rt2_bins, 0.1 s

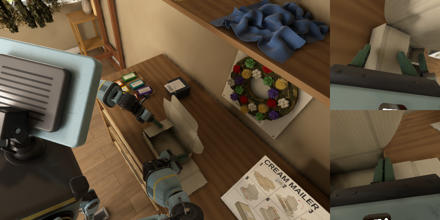R 591 -131 61, 93 -3 -35, -3 -100 0, 2. L 575 97 82, 51 -44 -73, -2 -86 51, 67. Base. Camera 250 -404 946, 37 50 -78, 82 -57 3

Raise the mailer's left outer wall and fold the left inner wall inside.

0 128 128 128 128 128 128 255 129 126 122 139 125 129 98 128 128 128
